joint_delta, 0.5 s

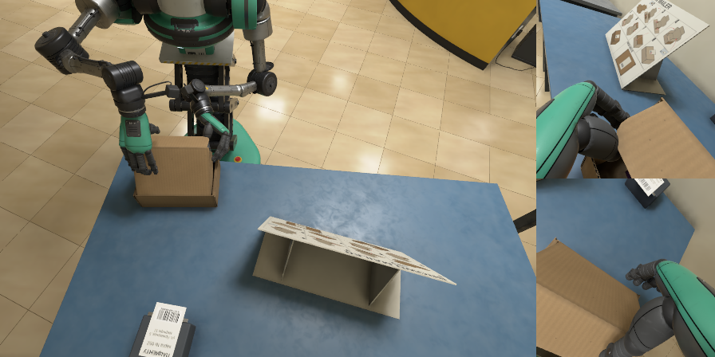R joints 91 19 -69 79 63 -96 53, 571 -27 990, -31 -2 -95, 95 1 -31, 96, tips 15 -12 123, 21 105 124, 4 106 125, -13 106 121, -28 104 102. L joints 19 12 -40 119 -44 -92 130, 526 115 906, 84 -17 -52, -20 -98 1, 0, tips 14 -38 123, 19 -52 125, 5 -52 125, -12 -45 121, -28 -49 110. Torso joints 229. Base. Camera 1045 259 1631, -52 4 -85, 0 100 4

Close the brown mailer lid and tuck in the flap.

R486508500513498510503500t500500500i500500501m500500500r500500500l500500500 L502498500494507500496501t499484494i500513494m500505497r500500500l500500500 B500500500
